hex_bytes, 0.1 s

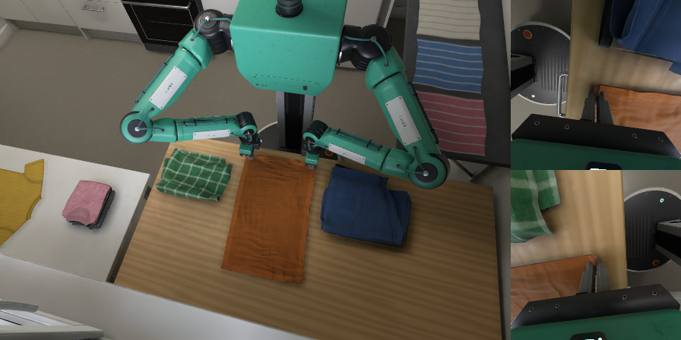R -131 1189 642, -1 100 -8, 23 8 97, 4. L 115 1189 584, -2 99 -11, -24 -11 -97, 4. Base. Camera 1984, -9 90 43, 100 9 0

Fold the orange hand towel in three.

7F67F87BF800800800FFF80A80C7B880E8097FFFFF800800800
